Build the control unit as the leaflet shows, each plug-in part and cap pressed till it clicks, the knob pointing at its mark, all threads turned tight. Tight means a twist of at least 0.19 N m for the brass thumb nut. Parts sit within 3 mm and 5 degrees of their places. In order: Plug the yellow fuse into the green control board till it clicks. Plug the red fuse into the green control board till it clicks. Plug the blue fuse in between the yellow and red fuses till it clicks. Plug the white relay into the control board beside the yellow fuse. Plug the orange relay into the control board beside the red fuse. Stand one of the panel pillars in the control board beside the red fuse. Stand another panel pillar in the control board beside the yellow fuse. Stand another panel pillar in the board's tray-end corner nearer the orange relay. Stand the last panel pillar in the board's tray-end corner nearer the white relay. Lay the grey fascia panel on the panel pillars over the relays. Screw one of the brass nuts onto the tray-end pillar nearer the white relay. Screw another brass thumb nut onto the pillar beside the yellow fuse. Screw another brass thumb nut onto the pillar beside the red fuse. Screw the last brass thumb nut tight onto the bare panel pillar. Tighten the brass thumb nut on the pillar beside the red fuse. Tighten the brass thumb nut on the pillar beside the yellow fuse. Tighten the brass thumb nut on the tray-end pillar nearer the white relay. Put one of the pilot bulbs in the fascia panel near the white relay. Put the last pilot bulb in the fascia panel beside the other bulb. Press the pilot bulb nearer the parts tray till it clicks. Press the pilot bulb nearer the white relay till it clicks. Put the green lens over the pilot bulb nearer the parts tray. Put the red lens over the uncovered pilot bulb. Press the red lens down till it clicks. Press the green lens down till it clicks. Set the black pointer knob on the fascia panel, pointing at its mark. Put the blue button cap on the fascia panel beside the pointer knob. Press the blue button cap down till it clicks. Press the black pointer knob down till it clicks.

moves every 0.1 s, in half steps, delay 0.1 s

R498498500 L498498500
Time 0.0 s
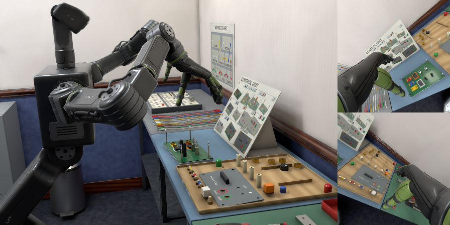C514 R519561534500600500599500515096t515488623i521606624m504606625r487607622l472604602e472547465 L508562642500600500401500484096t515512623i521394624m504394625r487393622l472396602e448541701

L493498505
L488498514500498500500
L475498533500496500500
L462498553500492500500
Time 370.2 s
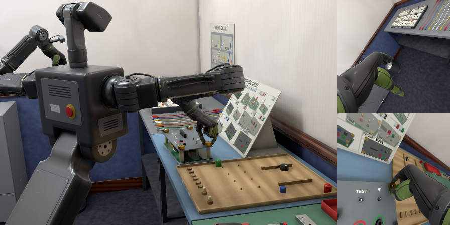C514 R533621615501600503597500478009t513530623i516563625m507545562r490543556l478542551e547552557 L367562712500600500469500405096t515512623i521394624m504394625r487393622l472396602e311561654

hold
R500498498502508500500
R500498498502514500500e499494510
R500496498500516500500
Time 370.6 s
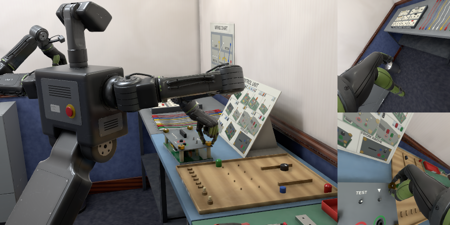C514 R533621615501600503597500475009t513530624i515563625m507545562r490543556l478542551e547552558 L367562712500600500469500405096t515512623i521394624m504394625r487393622l472396602e311561654

R500496498500514500500
R500496498500514500500
R500496498500514500500
R500496500500510500500
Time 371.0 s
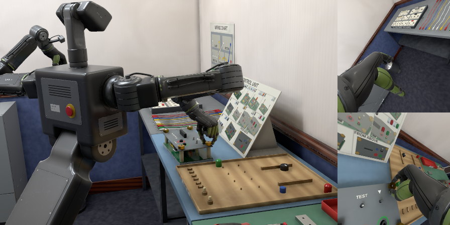C514 R533621614501600503594500465009t513530624i515563625m507545562r490543556l478542551e546551560 L367562712500600500469500405096t515512623i521394624m504394625r487393622l472396602e311560653

Rt514533485i506471487
R500496498
hold
R500498498500504500500
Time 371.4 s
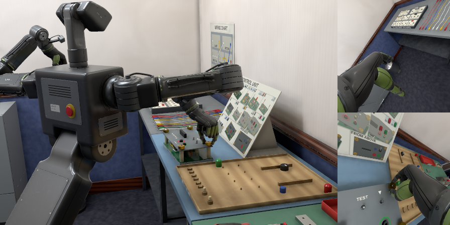C514 R533621615501600503592500462009t513530624i515563625m507545562r490543556l478542551e546552561 L367562712500600500469500405096t515512623i521394624m504394625r487393622l472396602e311560653

R500498498500508502500i505472487
R500496498500512502500
R500496498500512500500
R502498500500512500500t513534484i504469485
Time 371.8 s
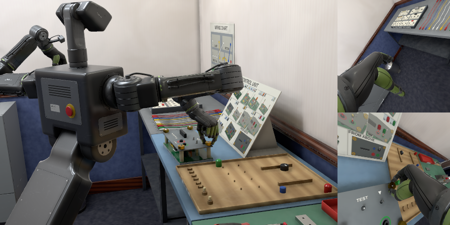C514 R533621614500600503591501458009t514530624i518563625m507545562r490543556l478542551e546552561 L367562712500600500469500405096t515512623i521394624m504394625r487393622l472396602e311560653

Rt513536482i504467483
hold
Rt514536482i505468484
Ri506469485
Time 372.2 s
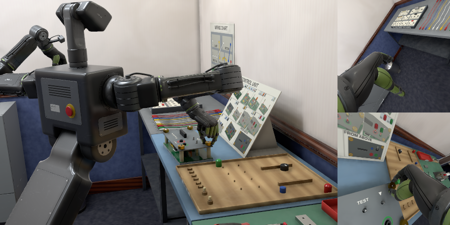C514 R533621614500600502589501454009t514530624i516563625m507545562r490543556l478542551e546552562 L367562712500600500469500405096t515512623i521394624m504394625r487393622l472396602e311560653

R500496498502504500500t514535483i505470486
R500496500502508500500
R500498500500512500500
R500498500500514500500t515534484e499494510
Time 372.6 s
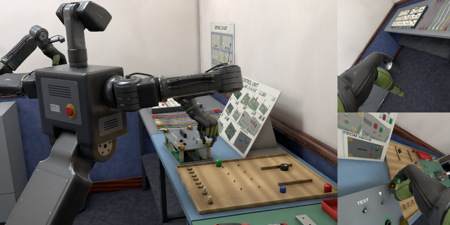C514 R533621614500600503588501452009t514530624i516563625m507545562r490543556l478542551e546552562 L367562712500600500469500405096t515512623i521394624m504394625r487393622l472396602e311560653

R500496498500512500500
R500496498500508500500
hold
hold
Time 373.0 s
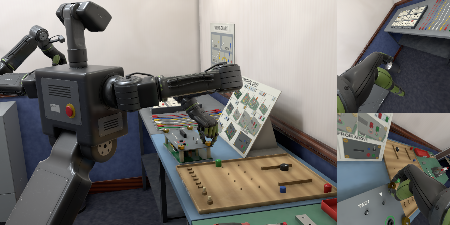C514 R533621614501600503584501446009t514530624i516563625m507545562r490543556l478542551e546552563 L367562712500600500469500405096t515512623i521394624m504394625r487393622l472396602e311560653

R500498498500492500500i505471487e501492496
R500498500500484500500t512526490i503477491e501490492
R500496498500490500500t504509498i501492498
Rt499499500i501501500
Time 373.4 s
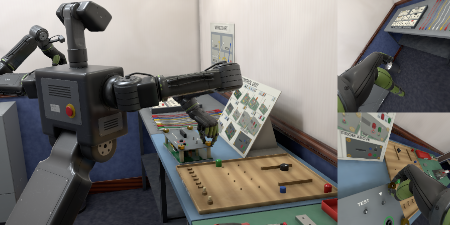C514 R533621615501600503588501452009t515530624i515563625m507545562r490543556l478542551e546550563 L367562712500600500469500405096t515512623i521394624m504394625r487393622l472396602e311560654

R502498500t499497500i501503500
Rt499495500i500505500
Rt501492500i500508500m500499505r500498503l501498502
Ri499506500m500499506r500498506l500499503
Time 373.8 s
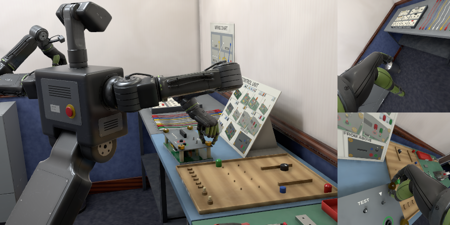C514 R533621615501600503588501453014t514527624i517566625m507545562r490543556l478542551e546550563 L367562712500600500469500405096t515512623i521394624m504394625r487393622l472396602e311561654

Rt501497500i499503500m500500506r500499504l501498506
Ri499500500m500500506r500500503
Rm500499505r500500502l500500503
Rm500499504l500500502
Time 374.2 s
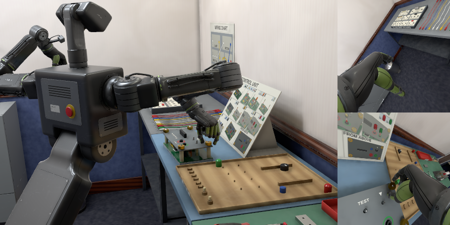C514 R533621615501600503588501453022t515521624i516572625m507545570r490541561l479539556e546550563 L367562712500600500469500405096t515512623i521394624m504394625r487393622l472396602e311561654

Rm500499503r500500502l500500502
Rr500500502
Rr500500502
Rr500500502l501500501
R501498496
Rr500499501
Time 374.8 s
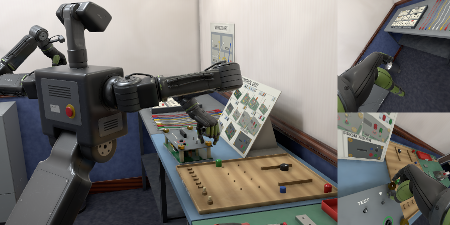C514 R533621615501600503588501453021t515522624i515572625m507543574r490541565l478539559e546550563 L367562712500600500469500405096t515512623i521394624m504394625r487393622l472396602e311561654

hold
hold
R502486498
R500474502500498500500
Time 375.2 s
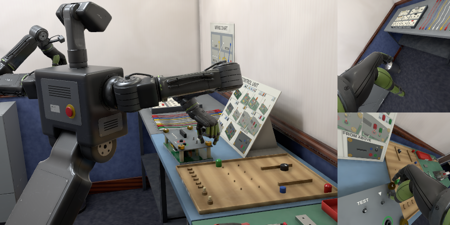C514 R533621614501600503588501453021t515522624i515572625m507543574r490540566l479539560e546550562 L367562712500600500469500405096t515512623i521394624m504394625r487393622l472396602e311561654

R495468521500488500500
R487472545500476500500
R485484560500468500500
R481494570500462500500
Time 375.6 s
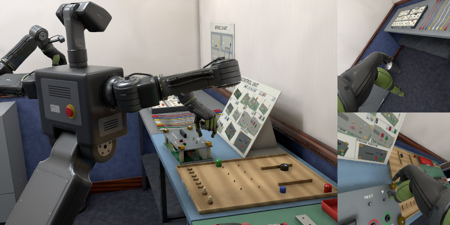C514 R532615621501600503593500464021t515522624i515572625m507543574r490540566l479539560e545548565 L367562712500600500469500405096t515512623i521394624m504394625r487393622l472396602e311561654

R481498572500460500500e485490548
R481500572500462500500e485492546
R481500572500462500500e485496542
R481500572502462500500e484496540
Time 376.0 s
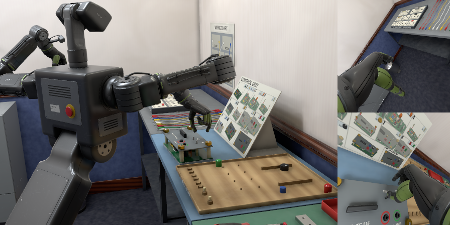C514 R527614637500600502600500492021t515522624i515572625m507543574r490540566l479539560e542546575 L367562712500600500469500405096t515512623i521394624m504394625r487393622l472396602e311561654

R481500570502462500500
R481498570502462500500
R481498570500460500500
R481498572500460500500
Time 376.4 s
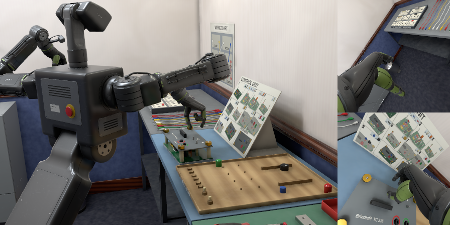C514 R523614653500600502598500521021t515522624i515572625m507543574r490540566l479539560e539546583 L367562712500600500469500405096t515512623i521394624m504394625r487393622l472396602e311560654

R481500570502462500500e481498533
R482500566502466500500
R487504547502474498500
R492508525502484500500
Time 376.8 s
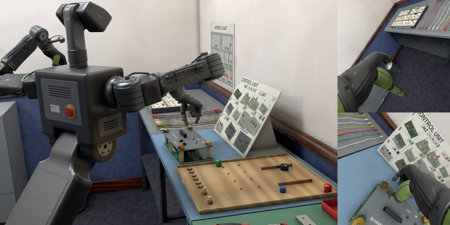C514 R519615668500600502589499546021t515522624i515572625m507543574r490540566l479539560e535546590 L367562712500600500469500405096t515512623i521394624m504394625r487393622l472396602e311561654

R497508508
R500500500500498500500
R500498498
hold
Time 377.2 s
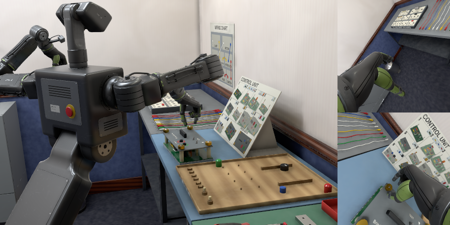C514 R518616670500600502586499551021t515522624i515572625m507543574r490540566l479539560e534547592 L367562712500600500469500405096t515512623i521394624m504394625r487393622l472396602e311561654

R500500498
R500506498
R498516498
R496520497502498500500
R496520497
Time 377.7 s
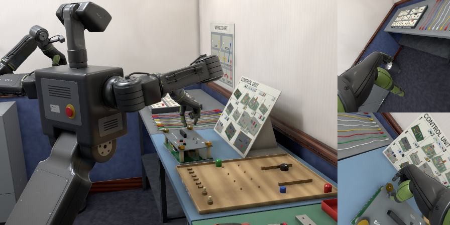C514 R518618670500600502586499551021t515522624i515572625m507543574r490540566l479539560e534548593 L367562712500600500469500405096t515512623i521394624m504394625r487393622l472396602e311561654

hold
R500502498
hold
Rt500511500i500489500
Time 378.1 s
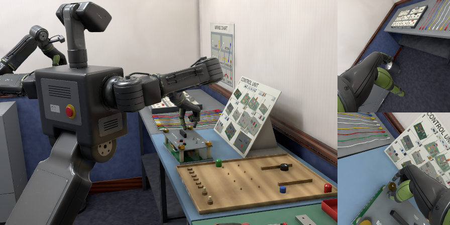C514 R517621670500600502586499551021t515522624i515572625m507543574r490540566l479539560e534550593 L367562712500600500469500405096t515512623i521394624m504394625r487393622l472396602e311561654

hold
Rt500501500i500498500
Rt501505498i501495498m500500498r500500499l500500499
R501498496t502511497i502490496m500500497r500500497l500500497
Rt502514497i502487496
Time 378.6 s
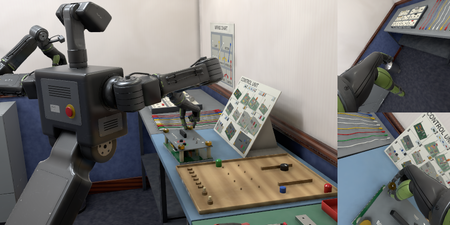C514 R517621670500600502586499551013t515527624i515566626m507543574r490540566l479539560e534550593 L367562712500600500469500405096t515512623i521394624m504394625r487393622l472396602e311561654

R500498498500506500500t501513497m500500497r500500497
R500496498500518500500t500514496i501487496m500500497r500500497l501501498
R500496498500528500500i501486496m500500497l501501498
R501498496500532500500t501514496m500500497r500500497l501501498
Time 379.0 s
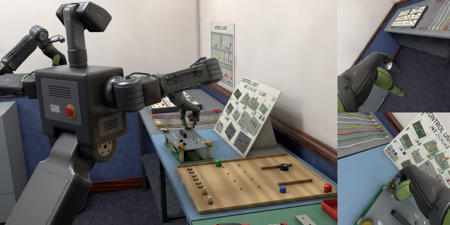C514 R517621670500600502589499546010t515529624i516564625m507543570r490540562l479540556e533550594 L367562712500600500469500405096t515512623i521394624m504394625r487393622l472396602e311561654

R501496496500532500500t503514496m500500497r500501497l500500498e482498524
R501496496500530500500t503511497i502489497m500500497l500500498
R501496496500524500500t504510498i502490498m500500497r500501497l500500498
Rt504512497i502489497m500500497l500501498
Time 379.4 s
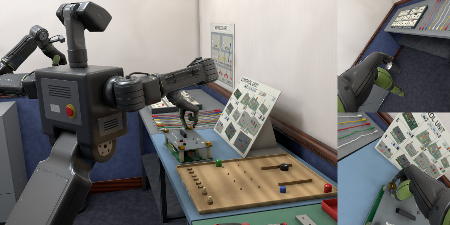C514 R517621670500600502597499525009t513529624i515564625m507543566r490541559l479540554e530551599 L367562712500600500469500405096t515512623i521394624m504394625r487393622l472396602e311561654

Rt504513496i501487496m500501498r500501498
Rt505515496i502485495l500501499
Rm500501499r499501499l500501499
R500498498500504500500t506527490i504474489m500501500r499501500
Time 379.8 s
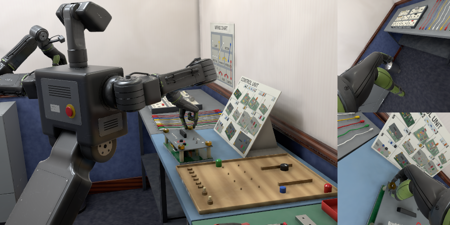C514 R517621670500600502598500519009t513530624i516564625m507544564r490541557l478541552e529551600 L367562712500600500469500405096t515512623i521394624m504394625r487393622l472396602e311561654

R500498498500510500500t508541478i507461477
R500496498500516500500t508542478i506460477
R500496500502516500500t509543476i504460475r500501500
R500496498500516500500t510536482i505465481m500500499r500501499
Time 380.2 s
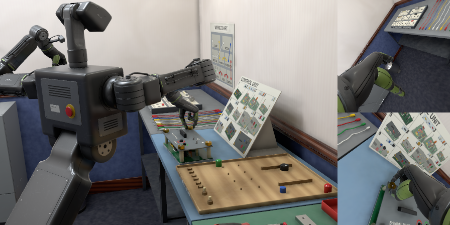C514 R517621670500600502599500513008t512531623i517563625m507545564r490542556l478542551e528552601 L367562712500600500469500405096t515512623i521394624m504394625r487393622l472396602e311561654

R501496496500516500500t511533485i505469485
R501496496500516500500t511534484i505467484
R501496496500518500500t511536483i506467483
R498496498500518500500t510535483
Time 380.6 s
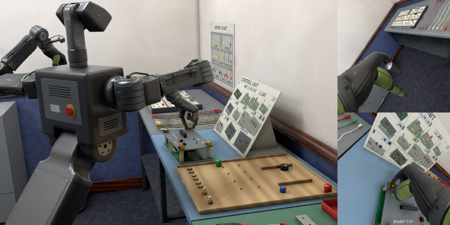C514 R517621670500600502600500501008t512531624i516563625m507545563r490543556l478542551e527553603 L367562712500600499469499405096t515512623i521394624m504394625r487393622l472396602e311561654

R500496498502516500500t510533485i505469485
R501496496502516500500t509531486i505471486
R499496496500516500500t509530487i505472487
R498496498500514500500e488494510
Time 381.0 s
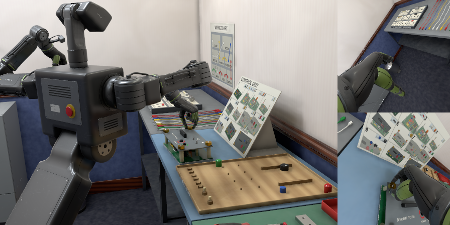C514 R518621670500600503599500489008t513531624i516563625m507545563r490543556l478542551e525554605 L367562712500600500469500405096t515512623i521394624m504394625r487393622l472396602e311561654

Rt510530487
Rt510531486i504470486
Rt511532486
Rt511532485i505469485
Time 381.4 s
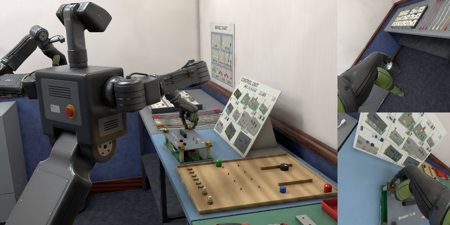C514 R517621670500600502599500483008t513531623i517563625m507545563r490543556l478542551e524553606 L367562712500600499469500405096t515512623i521394624m504394625r487393622l472396602e311561654

R500496498500504500500
R500496498500510500500
R498496498500516500500i506471486
R498496498500518502500
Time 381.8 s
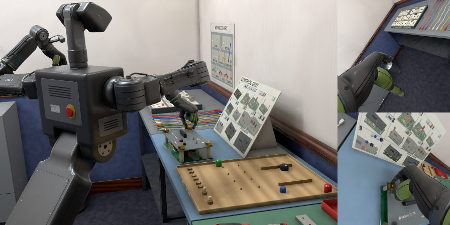C514 R518621670500600502598500480008t514531624i515563625m507545563r490543556l478542551e523554607 L367562712500600500469500405096t515512623i521394624m504394625r487393622l472396602e311561654

R498496498500518502500t510531486i506471487
R498496498500516500500
R498496498500516500500t509532486i506470486
R498496498500518500500
